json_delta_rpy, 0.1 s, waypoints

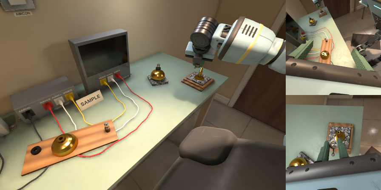R 426 -671 923, 15 -57 -81, -96 -27 1, 23. L 453 90 1082, -17 -85 -51, -81 41 -42, 110. Base. Camera 204 -61 1219, 54 -55 -64, -72 -70 0

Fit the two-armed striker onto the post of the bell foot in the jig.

{"right": {"position": {"x": -4.0, "y": -21.0, "z": 1.2}, "rotation": {"roll": -0.2, "pitch": -0.2, "yaw": -2.9}, "grip": 0.00}, "left": {"position": {"x": -0.1, "y": 0.0, "z": 0.7}}, "base": {"forward": 0.3, "left": -0.5, "turn_left": 0.0}}
